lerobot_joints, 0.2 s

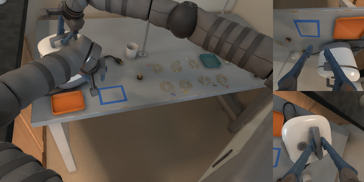R joints 87 0 -85 38 -128 76 -75, 806 -5 985, 47 12 -88, 88 3 47, 13. L joints 86 24 -99 95 -129 64 -155, 608 -22 908, 36 -34 -87, 60 80 -6, 42. Camera 137 270 1473, 42 -51 -75, -67 -74 12
{"right_j1.pos": 87.4, "right_j2.pos": 0.3, "right_j3.pos": -85.2, "right_j4.pos": 37.6, "right_j5.pos": -128.3, "right_j6.pos": 75.8, "right_j7.pos": -74.9, "right_grip.pos": 10, "left_j1.pos": 85.7, "left_j2.pos": 24.2, "left_j3.pos": -98.7, "left_j4.pos": 95.3, "left_j5.pos": -129.3, "left_j6.pos": 63.9, "left_j7.pos": -154.8, "left_grip.pos": 34}

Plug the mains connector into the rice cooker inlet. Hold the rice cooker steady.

{"right_j1.pos": 87.6, "right_j2.pos": 0.6, "right_j3.pos": -85.3, "right_j4.pos": 38.4, "right_j5.pos": -128.3, "right_j6.pos": 76.2, "right_j7.pos": -74.7, "right_grip.pos": 0, "left_j1.pos": 85.7, "left_j2.pos": 24.3, "left_j3.pos": -98.7, "left_j4.pos": 95.4, "left_j5.pos": -129.4, "left_j6.pos": 63.9, "left_j7.pos": -154.7, "left_grip.pos": 34}
